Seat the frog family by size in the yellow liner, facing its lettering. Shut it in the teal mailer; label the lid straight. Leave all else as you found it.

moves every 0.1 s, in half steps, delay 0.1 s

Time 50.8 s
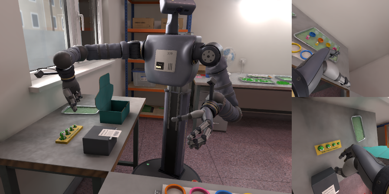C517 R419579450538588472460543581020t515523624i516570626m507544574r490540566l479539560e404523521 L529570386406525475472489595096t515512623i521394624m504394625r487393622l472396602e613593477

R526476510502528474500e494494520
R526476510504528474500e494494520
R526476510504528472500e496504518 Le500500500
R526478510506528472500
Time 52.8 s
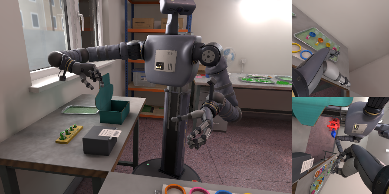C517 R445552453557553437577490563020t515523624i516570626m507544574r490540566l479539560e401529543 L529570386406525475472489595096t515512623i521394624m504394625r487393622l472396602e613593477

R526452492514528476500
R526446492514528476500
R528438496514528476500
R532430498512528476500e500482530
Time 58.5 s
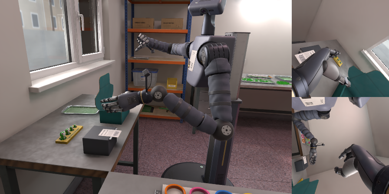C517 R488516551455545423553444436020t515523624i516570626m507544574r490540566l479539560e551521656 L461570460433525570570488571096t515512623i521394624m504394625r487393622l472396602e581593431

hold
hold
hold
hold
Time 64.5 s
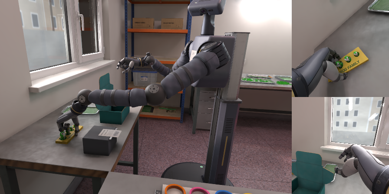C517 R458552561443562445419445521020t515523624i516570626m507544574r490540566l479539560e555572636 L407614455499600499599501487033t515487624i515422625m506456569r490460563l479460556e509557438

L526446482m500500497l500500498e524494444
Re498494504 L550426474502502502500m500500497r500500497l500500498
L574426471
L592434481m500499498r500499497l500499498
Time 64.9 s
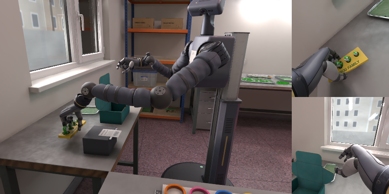C517 R458552562444562445419445521020t515523624i516570626m507544574r490540566l479539560e555572636 L415603451499600499599501487033t515487625i514422625m506456565r490460559l479460554e514557427

L598444497502502500500
L598456523
L594464547502502500500m500499499r499499499l500499499
L587474571
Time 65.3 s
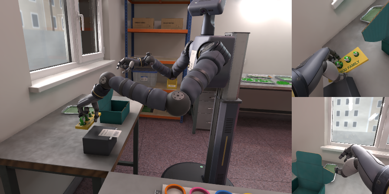C517 R458552561443562445419445521020t515523624i516570626m507544574r490540566l479539560e555571637 L435592453498600500599502486033t515487625i514422625m506455564r490459557l479459552e528557411

L575482585
L561490597500502498500r500499499
L549496604
L539502610
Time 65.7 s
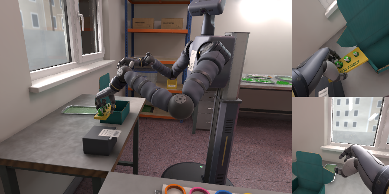C517 R458552561443562445419445521020t515523624i516570626m507544574r490540566l479539560e555571637 L450589471498600500599502485034t515487625i514422625m506454563r490458556l478458551e531560410

L531504612e461524562
L525506612500500498500e457520570
L519508610
L513512600498500498500
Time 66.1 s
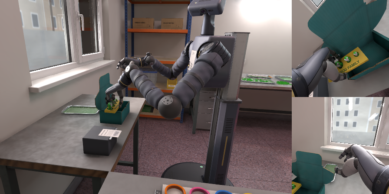C517 R458552561443562445419445521020t515523624i516570626m507544574r490540566l479539560e555571636 L457590495498600500599502485034t515487625i514422625m506454563r490458556l478458551e523566423

L507512584
L503508558
L500504534
L500502516
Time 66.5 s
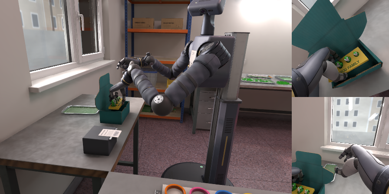C517 R458552562443562445419445521020t515523624i516570626m507544574r490540566l479539560e555571636 L458592511499600499599501485034t515487625i514422625m506454563r490458556l478458551e517569438

L500502506
hold
hold
hold
L496520500500500498500
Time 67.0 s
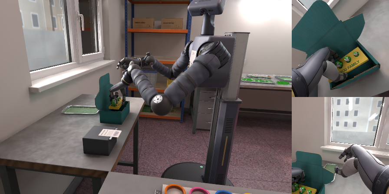C517 R458552561443562445419445521020t515523624i516570626m507544574r490540566l479539560e555571636 L458592513499600499599501485034t515487625i514422625m506454563r490458556l478458551e517569440

L492544502t500475495
L492566502
L492576502502502500500
L494568500e516516498
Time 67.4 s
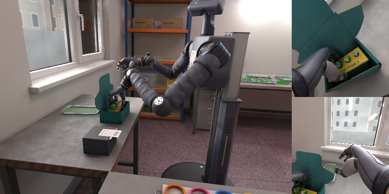C517 R458552562443562445419445521020t515523624i516570626m507544574r490540566l479539560e555571637 L456601513500600499599500485034t514487624i514422625m506454563r490458556l478458551e519572440

L496552500e510508500
L496530500
L500516502
L500506500
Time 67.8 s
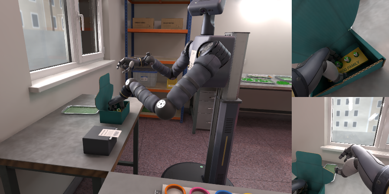C517 R458552561443562445419445521020t515523624i516570626m507544574r490540566l479539560e555571636 L455613513500600500599500484034t514486624i514422625m506454563r490458556l478458551e522575440

hold
L500502498
hold
L500502500
hold
Lt502482497i503518497
Lt501494500i501506500
Lt500501500i500499500
Lt499502500i499498500
Lt500503500i500497500
Lt500504500i500496500
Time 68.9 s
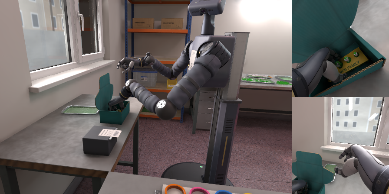C517 R458552562443562445419445521020t515523624i516570626m507544574r490540566l479539560e555571636 L455613513500600500599500484037t514489624i515420625m506454563r490458556l478458551e522575440

Li500494500m500501505r500500503l500501501
Lt501501500i500494500m500502507r500501504l501502505
R498502500498500498500t500501500i500498500 L500498500m500502507r500502507l500501504
R494508498496504494500i499499500 L500482500m500500505r500500504l500501502
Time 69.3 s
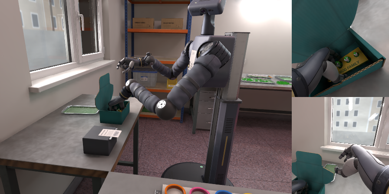C517 R458552561444562445419445521019t515523624i516570626m507544574r490540566l479539560e555571636 L455613513500600500599500484042t514492624i515414625m506456568r490458560l479460554e522575440

R488516494494506492500t500501500 L502460500i500501500m500500506r500499503l500500502
R484522490494508488500 L504426498m500500503r500500502
R482524490492510486500 L508404496500498500500t500496500i500504500m500500502r500501503l501501504
R484522492490510486500 L510410492508496500500t500489500i500511500
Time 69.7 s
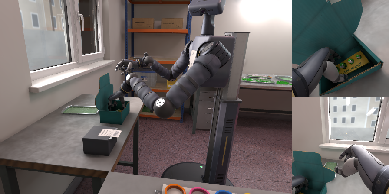C517 R455556560445563445417452528018t515524624i515569626m507544574r490540566l479539560e553574633 L456602513500600500599500484042t515492624i515414625m506457574r490459564l478460557e520573440

R486520492490508486500 L510432484516492500500t500489500i500512500
R488516492490508484500 L504448470524488502500t500490500i500512500
R488514494492510484500 L498454458530484502500t500493500i500506500e524498452
R488512494492510484500 L492456450532484504500t500498500i500504500
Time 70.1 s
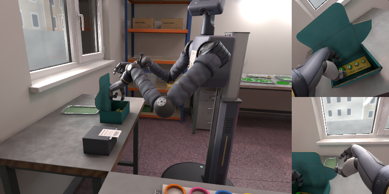C517 R453560559448564443414462535018t515524624i515569626m507544574r490540566l479539560e549577627 L457589510499599511599502490024t515481624i515426626m506456575r490459566l479461560e520570436

R488514496492508484500 L488454444532484504500t500497500
R490512498492508484500 L483452438534484502500t501497499i501507499m500500499
R490512500492508484500 L477448430534484502500t500498500i500501500m500500499
R490512498492508484500 L469446424532484502500m500499500
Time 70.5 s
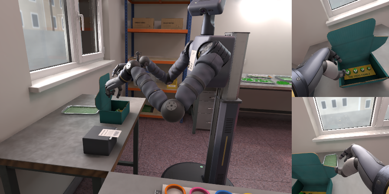C517 R450563558453567442413477544018t515524624i515569626m507544574r490540566l479539560e545579623 L454577497493593537600505505016t515475624i515433625m506457574r490459566l479461560e527570425

R488514498492508484500 L461446420532484502500m500500501
R488514500492508484500 L447458424532484502500
R488514500492506484500 L437474433532484500500
R488512500492506484500 L440496453528486500500
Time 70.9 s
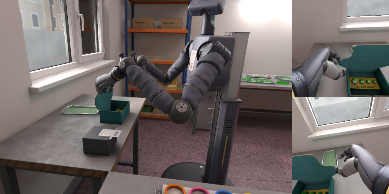C517 R448566557458569441414490550018t515524624i515569626m507544574r490540566l479539560e542579619 L444567482487581557598504518017t515476624i515431626m506456575r490459566l479461560e532568417

R490512500494506486500 L448512472524488500500
R494508500496504492500 L466516488518492500500
R496504502498502496500 L482512496510494500500
L494506500504496502500
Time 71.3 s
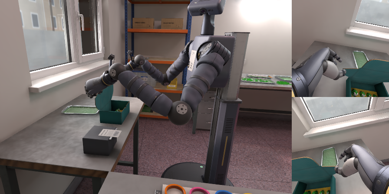C517 R446568557462569439415499553018t515524624i515569626m507544574r490540566l479539560e539579617 L434568476483571568597499525017t515476624i515431626m506457575r490459566l479461560e532570418

L498502500502498502500
L500500500
hold
hold
R498518480t500502500i501496499e498506490 L504516522t500497499i500503499m500500499
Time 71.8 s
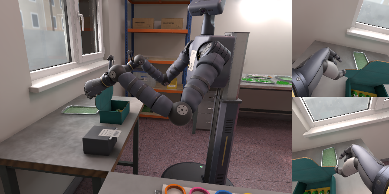C517 R446568557462570439415500553018t515524624i515569626m507544574r490540566l479539560e539579617 L434569476481570569596500526017t515476624i515431626m506457575r490459566l479461560e533571419

R496536460t500508499i501490498m500500499r500500499l500500499e498514476 L508532542t501491498i501509498m500500498r500500499l500499499
R494540460500502498500t500504500i500495500m499500501r499500500l501500500e500516472 L508538542t500495500i500505500m500500499r500501500l500499500
R496528470t500504500r500500501 L506528530m500500501
R500516484t501508498i501494498m499500500r500500499l500500499 L504514516t500498500i500502500m500500501
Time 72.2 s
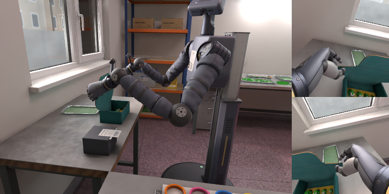C517 R445574551462570439415500553009t515529624i516562625m506544573r490540565l479539559e538581613 L435574483481570569596500526008t515469623i516437625m506457573r490460565l479461559e534574422

Rt500501500i500499500m500500501r500500501l500500501 L502506506t501487496i502514496m500500498r500499498l500500498
R500500500t500504499i501494499m500500499r500500499l500500499 Lt500498499i500503499m500499500r500499500l500501500
Rt499499501i499502501m500500501r500500501l500500501 Lt501494498i501506498m500500498r500499498l500500498
R500500498t500502500i500498500m501500500r500500499 Lt499506502i499495502m500500502r500500501l500500501
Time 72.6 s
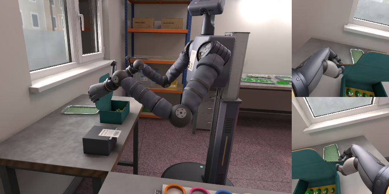C517 R445576549462570439416501554005t516533623i516561625m506544574r490540566l479539559e538582611 L436576485481570569596500526000t516463622i517444623m506457573r490460565l479461558e534575423

Rt501511497i502490497m500500498r500500498l500501498 L500500500t501494499i501506499m500500499r500500499l501500500
Rt500501500i500499500m500500499r500500501l501500500 Lt502484495i503515494m500500497r500500497l501499498
Rt500507498i500494498m500500498r500500499l501500499 Lt500501501i500499501m500500501r500500501l500500501
R500500500t500502499i500498499m500500497r500500497l501500497 Lt500495499i500504499m500501500r499500500l500500499
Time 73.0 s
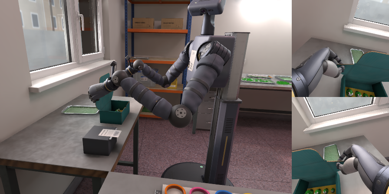C517 R445576549462570439416501554000t516538623i517555624m506544573r490540565l479539558e538582611 L435576485481570569596500526000t516461622i517447623m506456572r490459564l479461558e534575423

Rt500505498i501495498r500500497l501500497 Lt501488496i501512495m500500497r500500498l500500498
Rt501513496i502488495m500500497r500500497l500500497 Lt502480491i503520490m500500497
R502500500500502500500t503521491i504480490m500500497r500500497l500500498 L502500500500496500500m500500497r500500497l501499498
R508500498500516500500m500500497l500500498 L508500500500484500500t503479491i503521490m500500497r500500497l501499498
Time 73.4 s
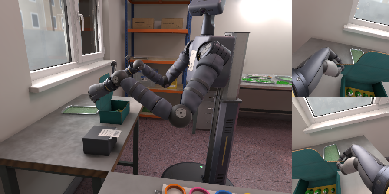C517 R445576549462570439416501554000t515540622i517554623m506544570r490540562l479539556e538582611 L435576485481570569596500526000t515460622i517447623m506457570r490459562l479460556e534575423

R516500496500530500500t503520491i504480491m500500497r500500497l500501498 L516500502500470500500l500499498
R518500492500538500500m500500497l500501498 L520500502500464500500i503521489m500500497r500499497l500500498
R518500490500538500500i504480490m500500497r500501498l500501498 L522500504500462500500i503522489m500500497l500500498
R518500488500536500500t504521490i504479489m500500497 L522500508500464500500
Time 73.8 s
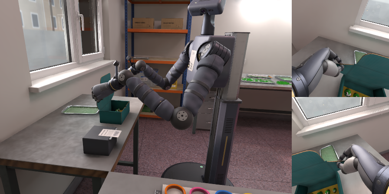C517 R447576549452570447427501568000t514541622i517553624m506544566r490540559l479540553e539586604 L438576485469570565590500543000t515459622i518447624m507456567r490459559l479459553e537579426

R518500486500534500500 L522500510500466500500t505480491m500499498r500499498l500499498e506522534
R520500480500530500500t505521491i504478489m500501499r499501499l500501499 L522500514500472500500
R518498476500524500500 L524500518500476500500i504524487m500499498
R516500470500520500500t506518492i504476488r500501499 L524500526500480500500
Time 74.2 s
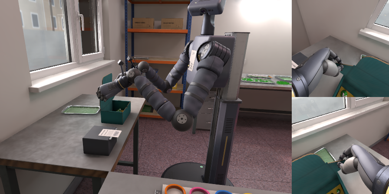C517 R451576547440570461446501584000t513543621i517554624m506544563r490541557l478541552e539589593 L442576485454570555576500564000t513457622i517446624m507456564r490458556l478459551e539584433

R512500466500516500500e490500460 L522500532500484500500
R510502462500514500500t507515493i505474486r500502499e488498460 L518502536500486500500t507483493r499499500
R506502462500512500500 L514502534500488500500
R500502464500510500500 L510502532500488498500t503480491i504523488
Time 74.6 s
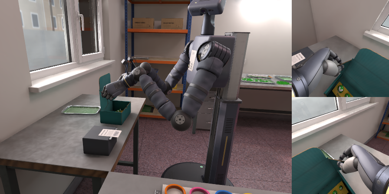C517 R453576542435569470459500591000t515543622i516555624m506545563r490542556l478541551e537589584 L446576489446570547566500575000t516458623i517446624m507455562r490458556l478458551e539588441

R496502470500510500500t504519491i505477488 L508500530500490498500
R500504476 L506502524500496500500t501478489i504522489
R504506482 L508506518
R504506488498498502500 L508506514502502500500
